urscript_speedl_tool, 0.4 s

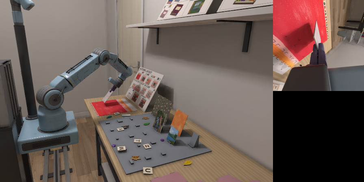R -197 429 1473, -61 75 -25, -70 -66 -29, 1. Base. Camera 541, 0 28 96, 100 0 0

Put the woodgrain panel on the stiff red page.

speedl(in_tool([-0.001, 0.000, 0.000, 0.00, 0.00, 0.00]), a=5)
rq_move(255)
set_base([0.000, 0.146, 0.000])
